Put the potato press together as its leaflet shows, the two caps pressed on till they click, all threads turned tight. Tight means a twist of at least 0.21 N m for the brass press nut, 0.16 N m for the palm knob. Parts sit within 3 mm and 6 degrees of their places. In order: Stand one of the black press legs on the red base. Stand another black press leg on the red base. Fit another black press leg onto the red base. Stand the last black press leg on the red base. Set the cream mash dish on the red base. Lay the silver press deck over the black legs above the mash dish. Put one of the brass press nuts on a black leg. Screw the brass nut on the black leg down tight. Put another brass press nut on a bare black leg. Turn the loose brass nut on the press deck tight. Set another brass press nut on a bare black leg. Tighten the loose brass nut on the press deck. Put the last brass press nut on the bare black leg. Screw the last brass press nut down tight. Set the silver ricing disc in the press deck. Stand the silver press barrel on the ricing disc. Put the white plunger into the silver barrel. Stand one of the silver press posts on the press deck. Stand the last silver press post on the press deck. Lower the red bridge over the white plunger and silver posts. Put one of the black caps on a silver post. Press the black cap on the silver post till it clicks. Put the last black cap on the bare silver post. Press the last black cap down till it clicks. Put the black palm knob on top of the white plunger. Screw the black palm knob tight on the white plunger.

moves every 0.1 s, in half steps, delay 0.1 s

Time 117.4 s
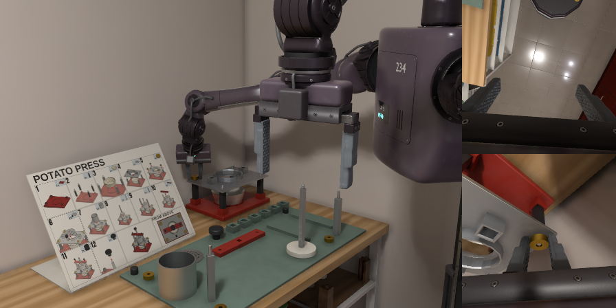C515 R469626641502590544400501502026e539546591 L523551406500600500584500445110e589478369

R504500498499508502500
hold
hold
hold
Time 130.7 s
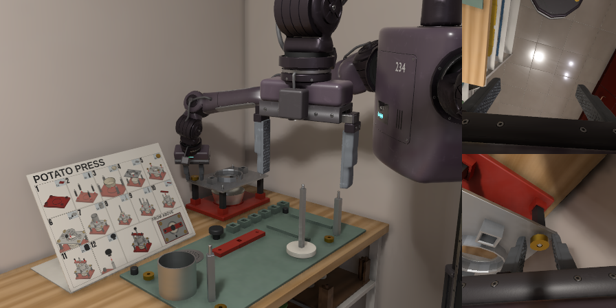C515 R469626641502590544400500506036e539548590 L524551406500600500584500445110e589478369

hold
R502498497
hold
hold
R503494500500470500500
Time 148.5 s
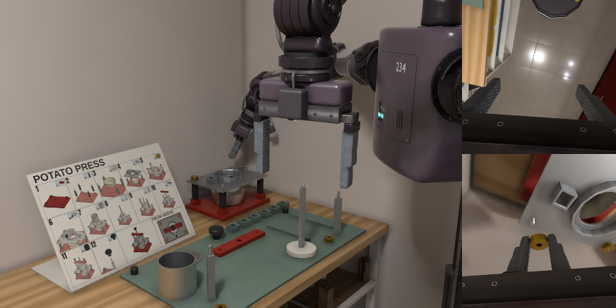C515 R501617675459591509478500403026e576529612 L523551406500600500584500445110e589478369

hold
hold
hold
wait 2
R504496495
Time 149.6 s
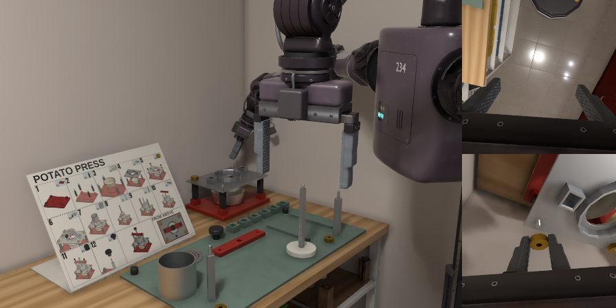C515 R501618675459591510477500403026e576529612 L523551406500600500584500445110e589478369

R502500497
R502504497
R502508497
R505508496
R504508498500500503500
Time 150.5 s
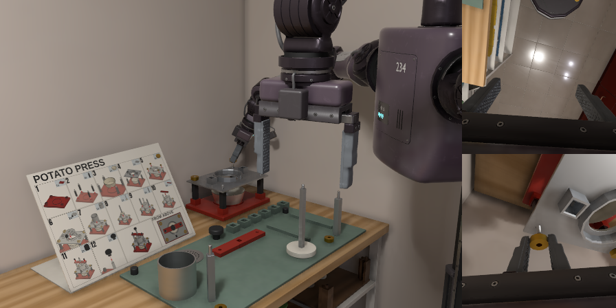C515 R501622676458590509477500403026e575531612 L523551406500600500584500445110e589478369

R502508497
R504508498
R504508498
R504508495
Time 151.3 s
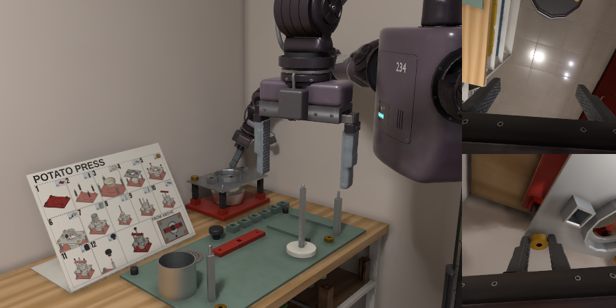C515 R501625676457590510477500403026e574533612 L524551406500600500584500445110e589478369

hold
R502502497500538500504
R502502497500576500500
R504502495500590500500
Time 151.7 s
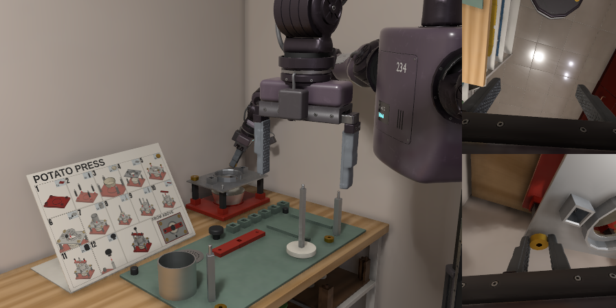C515 R501625676461590522452500413025e577529612 L524551406500600500584500445110e589478369

R502502497498592499500
R502502497498592499500
R502502497500592500500e449540485
R501502498500592500500
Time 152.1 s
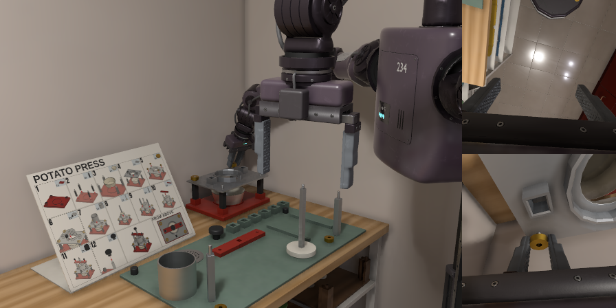C515 R501625676481590540410500456025e571534611 L523551406500600500584500445110e589478369

R501502498500584500511
R504502495499556502500
R504498495500518500500
R506492499502470501500
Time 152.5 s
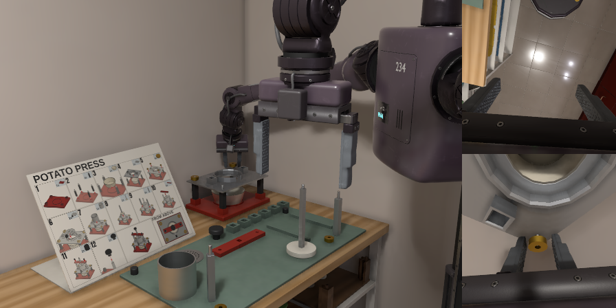C515 R500626676502590544400500504036e559541606 L523551406500600500584500445110e589478369

R507492497502430501500
R510494497500412500500
R504496495497408500500
R500498497497408500500
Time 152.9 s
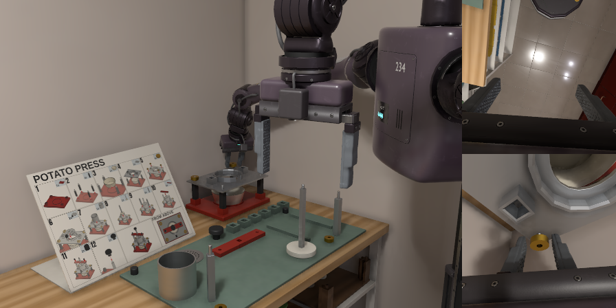C515 R501626676481590539411501455036e574531612 L524551406500600500584500445110e589478369

R498498496500408500500
R500498497502410501500
R504496498499416502484
R504496498499446502500
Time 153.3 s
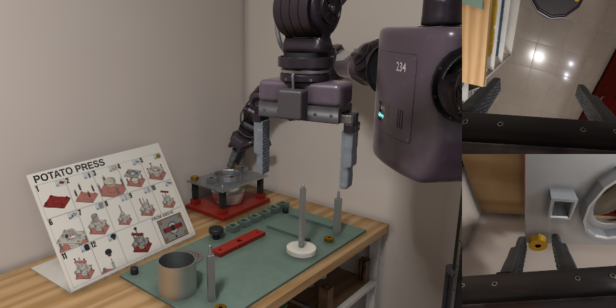C515 R501626675461590518460500408036e575531612 L523551406500600500584500445110e589478369

R502496497502484501500
R504500495501532498500
R502500497500570500500
R504500495500586500500
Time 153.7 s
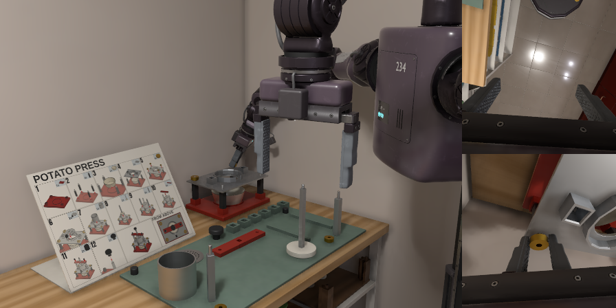C515 R501626676462590522451500413027e576529612 L524551406500600500584500445110e589478369

R502500497500590500492
R502502497500592500500
R502500497499590502500
R501500498499590502500e427550474
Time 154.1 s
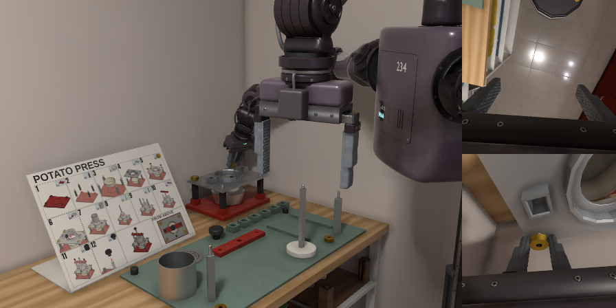C515 R501626676481590540410501456027e571535611 L523551406500600500584500445110e589478369

R501500498500584500510
R501500496500554500509
R504500495499518502500
R502500497499470502500
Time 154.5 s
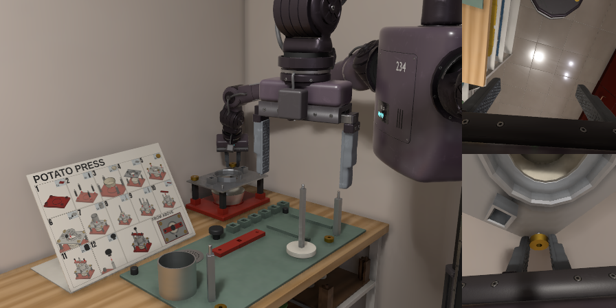C515 R501626676502590544400501504027e560541606 L523551406500600500584500445110e589477369

R504496498500430500500
R507494497500412500500
R505494496499408502500
R502496497499408502500
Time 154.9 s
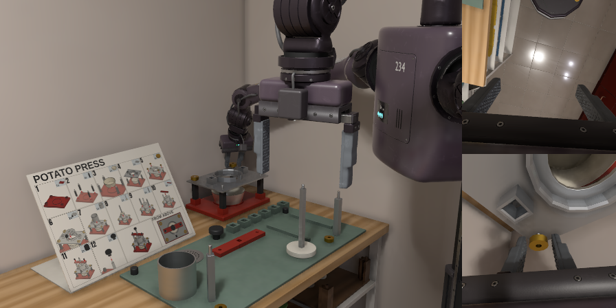C515 R501626676477590538415501447036e574531612 L524551406500600500584500445110e589478369

R500498497500408500500
R500498497500410500500
R503496500499416502484
R504496498499444502500
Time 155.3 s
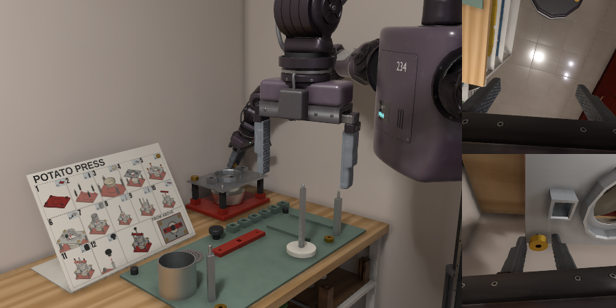C515 R501626675460590518460500409036e575531612 L523551406500600500584500445110e589477369

R502498497500482500500
R502500497501532498500
R504500495500572500500
R504500495500588500500
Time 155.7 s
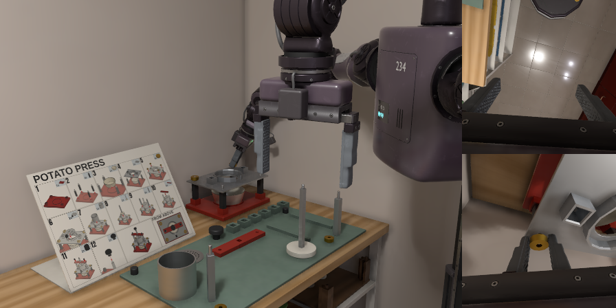C515 R501626676461590518458500409026e576529612 L523551406500600500584500445110e589478369

R502500497500590500493
R502500497500590500500
R501500498500590500500
R501500498499590502500e427550474
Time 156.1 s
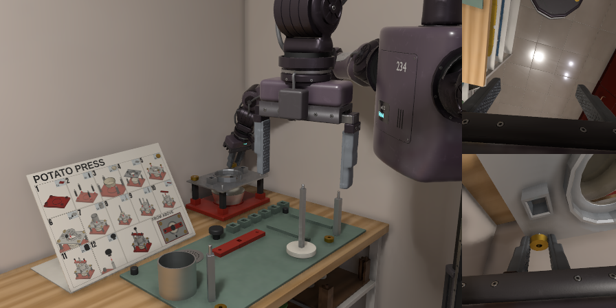C515 R501626676485590541407501464025e571535611 L523551406500600500584500445110e589477369

R501500498500584503511
R502500497500554500500
R502500497500518500500
R503498500500468500500
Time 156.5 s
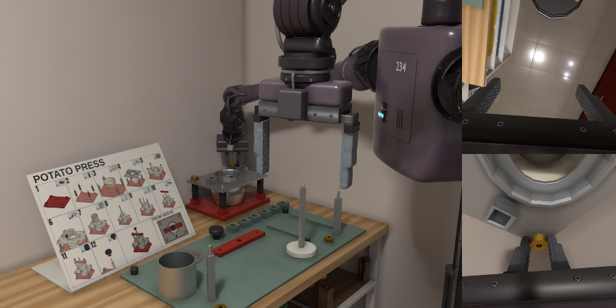C515 R501626676503590544400501504025e559541606 L523551406500600500584500445110e589477369

R504496498499428502500
R507494497499412502500
R505496496499408502500
R502498497500408500500
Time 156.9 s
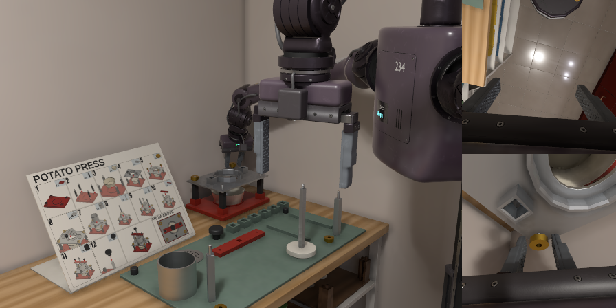C515 R501626676481590539411500455036e574532612 L524551406500600500584500445110e589478369

R501498496500408500500
R500496497499410502500
R503496500499416502484
R504496498500444500500
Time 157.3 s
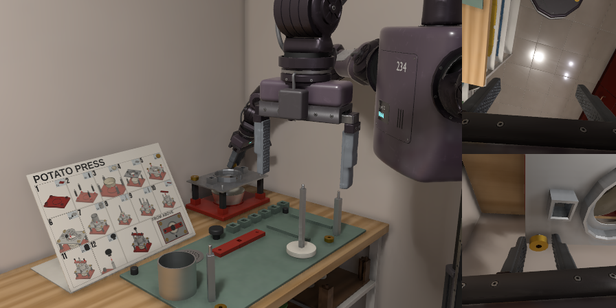C515 R501626676460590518459500409036e575531612 L523551406500600500584500445110e589477369

R502498497500482500500
R502498497500532500500
R504500495500572500500
R504498495502588501500
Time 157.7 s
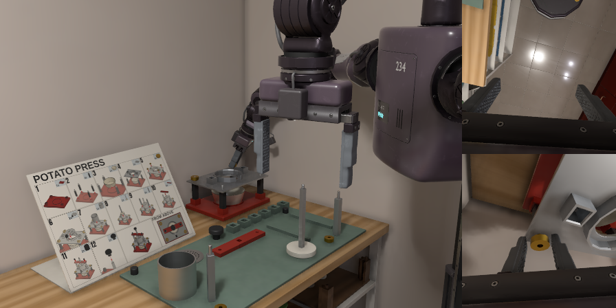C515 R501626676462590521451500413027e576530612 L523551406500600500584500445110e589478369

R504498495502590501500
R502498497500590500492
R501498498499590502500
R501498498499590502500
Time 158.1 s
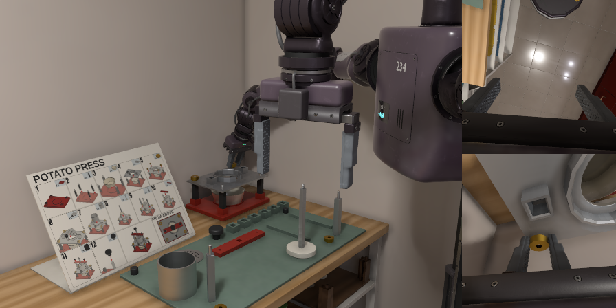C515 R501626676481590540410501456027e571535611 L523551406500600500584500445110e589478369

R501498498499584502510e413548464
R502498494500554500509
R502498494500522500500
R504498495499506502500
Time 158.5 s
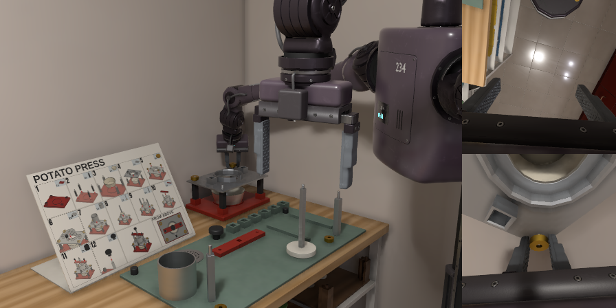C515 R501626676503590544400501505027e559541606 L523551406500600500584500445110e589478369

hold
hold
hold
R501498498
